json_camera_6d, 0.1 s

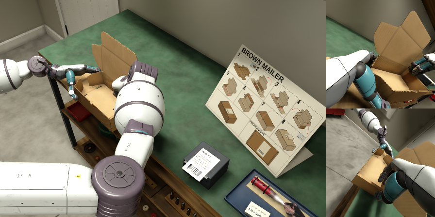R -139 -18 1291, 10 63 77, -67 -53 51, 33, tips 22 31 153, 30 85 154, 6 85 155. L -317 -88 1441, 64 75 -18, -73 52 -44, 119, tips 17 19 144, 30 -148 141, 6 -145 146. Base. Camera 1866, -1 -68 -73
{"right": {"position": [-0.139, -0.018, 1.291], "rotation": [-0.732, 0.571, -0.370, -0.674, -0.531, 0.514], "gripper": 0.033, "thumb": [0.022, 0.031, 0.153], "index": [0.030, 0.085, 0.154], "middle": [0.006, 0.085, 0.155]}, "left": {"position": [-0.317, -0.088, 1.441], "rotation": [0.234, -0.407, -0.883, -0.733, 0.523, -0.435], "gripper": 0.119, "thumb": [0.017, 0.019, 0.144], "index": [0.030, -0.148, 0.141], "middle": [0.006, -0.145, 0.146]}, "base": [0.000, 0.000, 0.000]}

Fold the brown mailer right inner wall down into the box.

{"right": {"position": [-0.163, -0.047, 1.283], "rotation": [-0.729, 0.561, -0.394, -0.680, -0.526, 0.511], "gripper": 0.048, "thumb": [0.022, 0.022, 0.153], "index": [0.030, 0.094, 0.154], "middle": [0.006, 0.094, 0.155]}, "left": {"position": [-0.317, -0.088, 1.441], "rotation": [0.235, -0.407, -0.883, -0.733, 0.523, -0.436], "gripper": 0.119, "thumb": [0.016, 0.015, 0.145], "index": [0.030, -0.147, 0.141], "middle": [0.006, -0.143, 0.147]}, "base": [0.000, 0.000, 0.000]}
